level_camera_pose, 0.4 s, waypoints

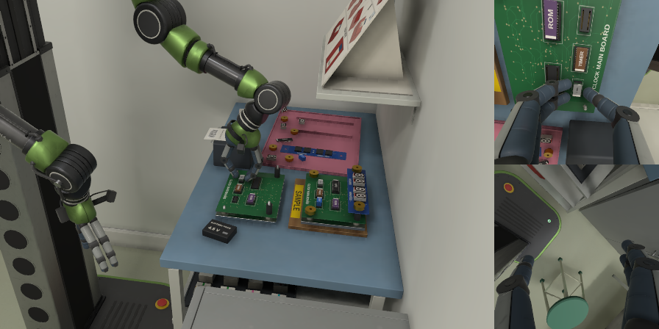R -332 721 815, 23 96 -17, 59 -28 -75, 126, tips 0 -75 146, 12 74 147, -12 74 147. L -3 655 1060, -1 100 0, -99 -1 16, 18, tips 0 18 145, 12 -16 147, -12 -17 146. Base. Camera 1503, 1 51 86, 100 -2 0
R417680454523596483559472425126t500500500i500500500m500500500 L499664515499600500401499516018t500500500i500500500m500500500 B500500500

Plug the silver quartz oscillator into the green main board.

L502661514500600500401500516019t500501500i500498500m500499500
